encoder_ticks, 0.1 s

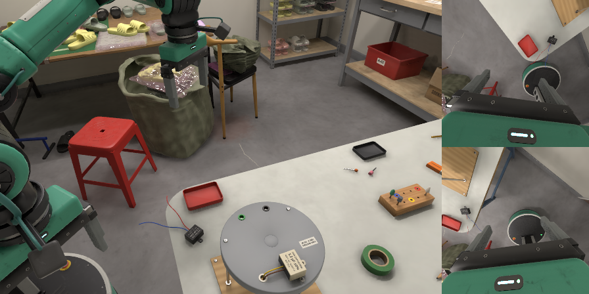R joints 98 8 -84 83 97 -98 76, 574 70 239, 0 0 -100, 0 -100 0, 110. L joints -12 114 19 104 114 -90 21, 479 503 291, 0 0 -100, 0 -100 0, 110. Torso joints 572. Camera 870 20 607, -43 66 -62, 86 51 -5
3168,2134,1096,2992,3155,929,2917,110,1917,3341,2266,3234,3345,1021,2284,110,572

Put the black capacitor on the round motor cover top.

3168,2135,1096,2992,3155,930,2917,110,1906,3332,2268,3274,3320,1073,2309,70,572
